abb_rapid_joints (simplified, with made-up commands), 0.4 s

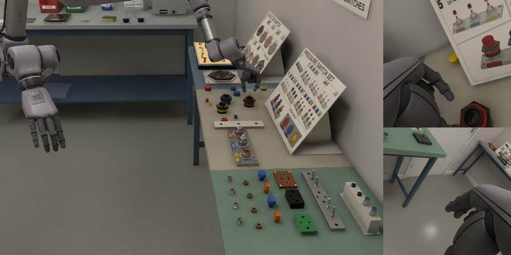R joints -22 12 135 7 -76 9, 350 -300 213, 0 0 -100, 100 0 0, 96, tips 15 -12 123, 26 105 124, 5 106 125, -16 106 122, -40 102 103. L joints -51 50 98 -3 -56 122, 157 612 74, 0 -1 -100, -13 -99 1, 20, tips 15 -22 125, 23 -71 126, 5 -43 74, -11 -40 66, -27 -38 59. Torso joints 694. Base. Camera 1361 -521 781, -72 49 -49, 56 83 1
T_ROB_R: MoveAbsJ [-21.6,12.0,135.0,6.6,-76.0,8.7], v10, fine, tool0;
T_ROB_R: g_MoveTo 96.0;
T_ROB_R: Set_thumb [15.0,-12.1,123.0];
T_ROB_R: Set_index [25.9,105.5,124.4];
T_ROB_R: Set_middle [5.0,106.4,125.3];
T_ROB_R: Set_ring [-16.1,106.3,121.7];
T_ROB_R: Set_little [-39.7,102.1,103.2];
T_ROB_L: MoveAbsJ [-50.9,49.7,98.4,-2.8,-56.1,121.8], v10, fine, tool0;
T_ROB_L: g_MoveTo 20.5;
T_ROB_L: Set_thumb [14.6,-21.8,124.6];
T_ROB_L: Set_index [22.7,-71.3,125.7];
T_ROB_L: Set_middle [5.0,-43.1,73.8];
T_ROB_L: Set_ring [-11.3,-39.7,65.6];
T_ROB_L: Set_little [-27.0,-37.6,59.3];
Set_torso [693.7];
Set_base [0.0,0.0,0.0];

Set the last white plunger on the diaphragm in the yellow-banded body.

T_ROB_R: MoveAbsJ [-21.6,12.0,135.0,6.5,-76.0,8.6], v10, fine, tool0;
T_ROB_R: Set_thumb [15.0,-12.0,123.1];
T_ROB_R: Set_index [25.9,105.4,124.4];
T_ROB_R: Set_middle [5.0,106.3,125.3];
T_ROB_R: Set_ring [-16.1,106.2,121.8];
T_ROB_R: Set_little [-39.7,102.0,103.2];
T_ROB_L: MoveAbsJ [-53.4,52.0,89.5,3.0,-51.8,131.0], v200, fine, tool0;
T_ROB_L: Set_thumb [14.7,-21.7,124.6];
T_ROB_L: Set_index [22.8,-70.9,125.7];
T_ROB_L: Set_middle [5.0,-43.2,73.5];
T_ROB_L: Set_ring [-11.5,-39.7,64.9];
T_ROB_L: Set_little [-27.1,-37.6,59.5];
Set_base [0.1,-0.1,0.0];
